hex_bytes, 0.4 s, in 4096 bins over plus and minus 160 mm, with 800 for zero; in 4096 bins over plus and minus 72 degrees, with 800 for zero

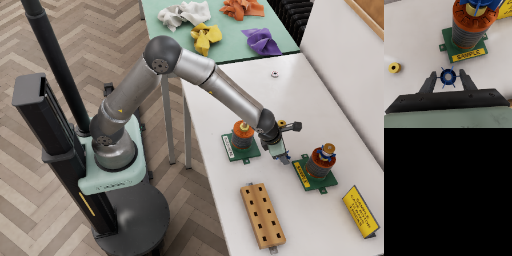R 324 927 604, 50 87 2, 4 0 -100, 57. Base. Camera 976, 0 79 61, 100 0 0

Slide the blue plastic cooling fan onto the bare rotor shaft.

7FF6B934E9508045B092D800800800
